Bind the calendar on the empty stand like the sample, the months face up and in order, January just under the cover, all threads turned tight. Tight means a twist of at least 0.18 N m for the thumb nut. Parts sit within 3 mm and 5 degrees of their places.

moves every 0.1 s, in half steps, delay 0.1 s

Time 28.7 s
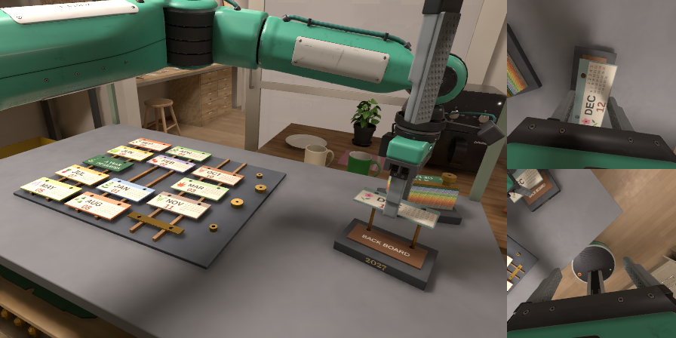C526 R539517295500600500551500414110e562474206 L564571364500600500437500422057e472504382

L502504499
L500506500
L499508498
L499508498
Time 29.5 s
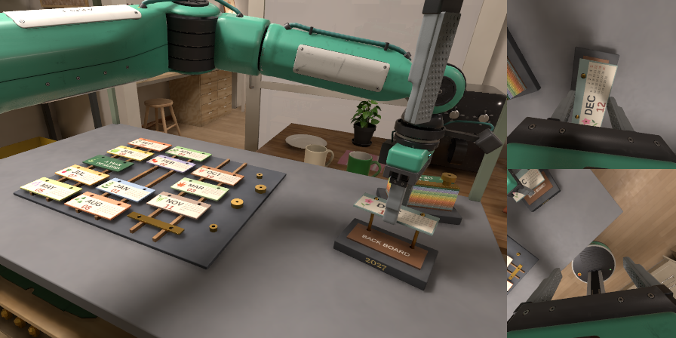C526 R539517295500600500551500414110e562474206 L564575364500600500437500422057e473506381

L498502497
hold
hold
hold
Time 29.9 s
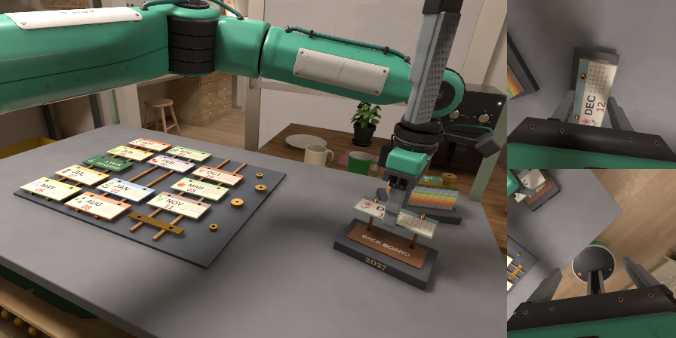C526 R539517295500600500551500414110e562474206 L564576364500600500437500422057e473507381

L497508499
L497524499
L497540499
L500550500e512528493
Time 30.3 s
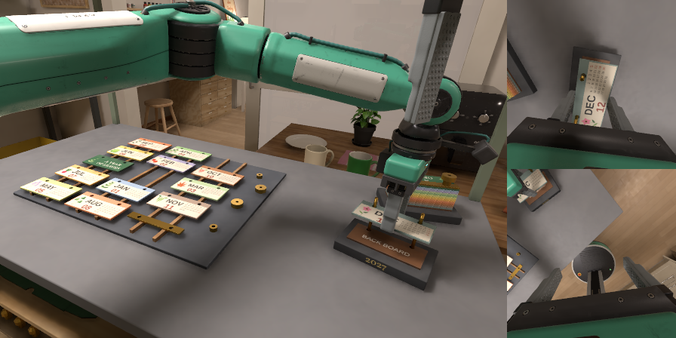C526 R539517295500600500551500414110e561474206 L564580364500600500437500422057e473508381

L499550498e509522492
L499540498
L497526499
L497510499500500500515
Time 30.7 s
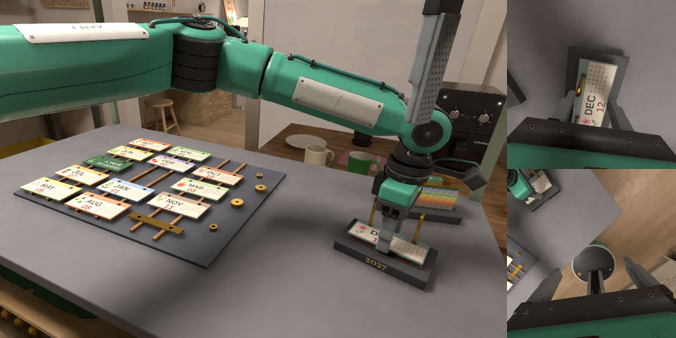C526 R539517295500600500551500414110e562474206 L564590364500600500437500422057e474513381

L497500499
hold
hold
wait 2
L497484499
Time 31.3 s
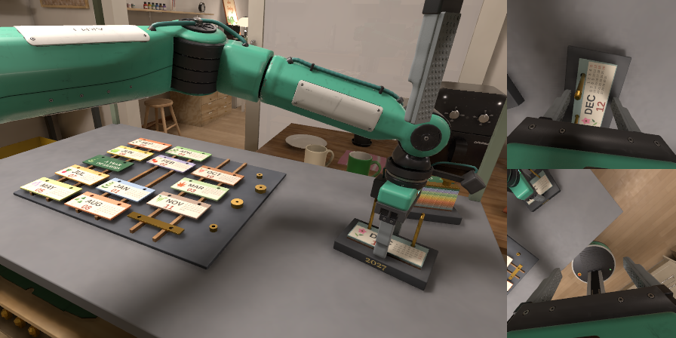C526 R539517295500600500551500414110e561474206 L564591364499600500437500422072e475514380

L497468499
L499442498
L494420499
L482412504e482454509
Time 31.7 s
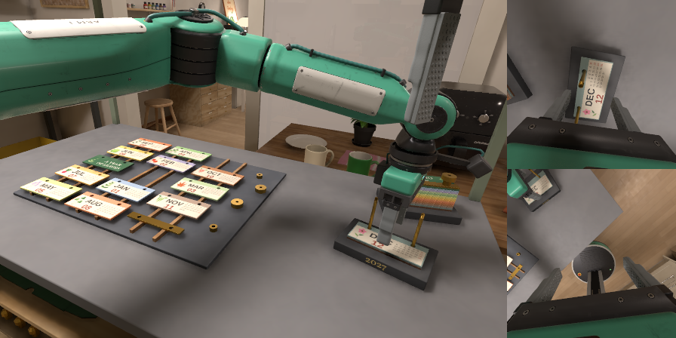C526 R539517295500600500551500414110e561474206 L564584364500600500437500422072e474511381

L461416510
L430442520500496500500
L403470529500492500500
L388488536500490500500e402484558
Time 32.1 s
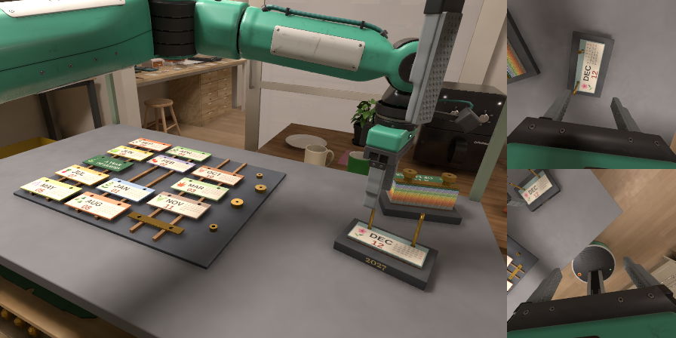C526 R539517295500600500551500414110e562474206 L556568366500600500438500421072e465501387

L383496535500490500500
L382500533500492500500
L380502534499492503500
L381500536499490503500e387504534
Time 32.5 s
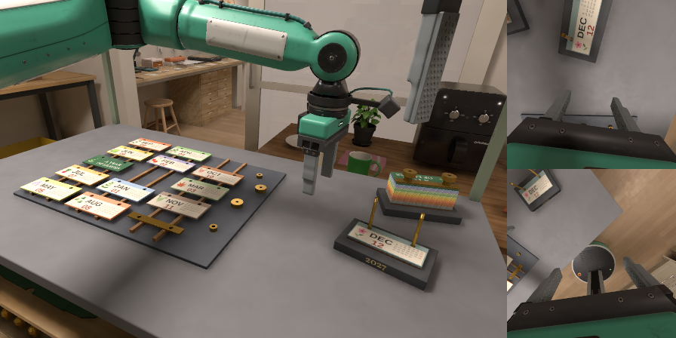C526 R539517295500600500551500414110e562474206 L528566375501600500444501417072e441499399

L381502536500490500500e383506528
L380506534500490500500e383514520
L380514534499490503500
L384524534499492503500
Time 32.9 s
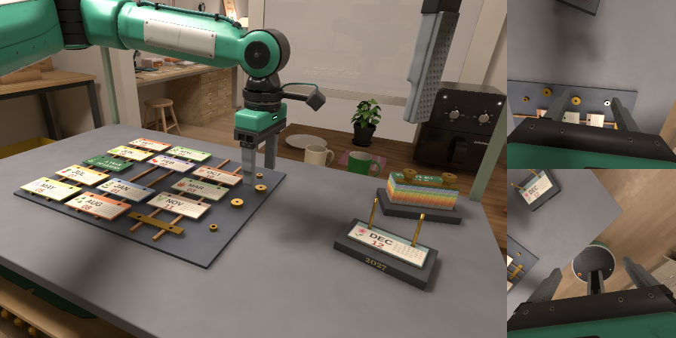C526 R539517295500600500551500414110e562474206 L502567383501600500451501413072e414501405

L387532534501492502500
L390540531501492502500
L396546529500494500500
L410548525500494500500
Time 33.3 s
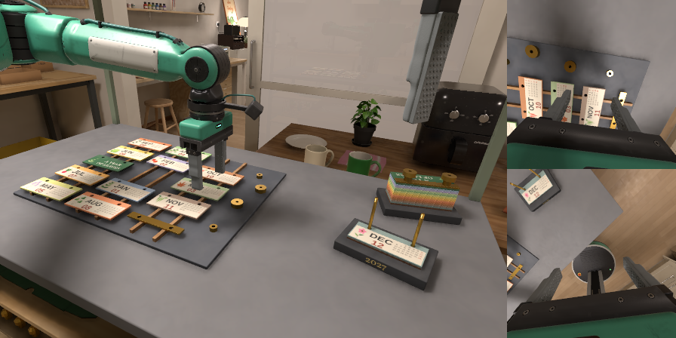C526 R539517295500600500551500414110e562474206 L477575390500600500456500410072e388509404

L425544520
L449530513501496502500
L468518506
L485506502
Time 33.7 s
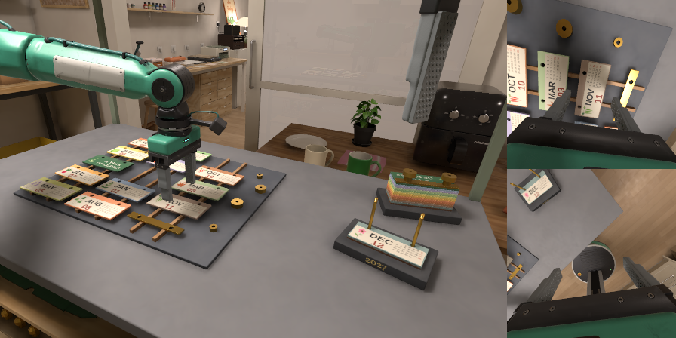C526 R539517295500600500551500414110e562474206 L462584394500600500459500409072e371515400

hold
hold
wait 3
L501498497
L502498496
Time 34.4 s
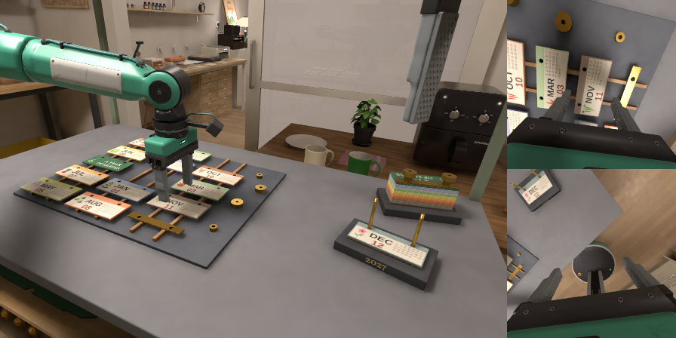C526 R539517295500600500551500414110e562474206 L461584395500600500459500409072e369515399

hold
hold
hold
L499508498
L501520497
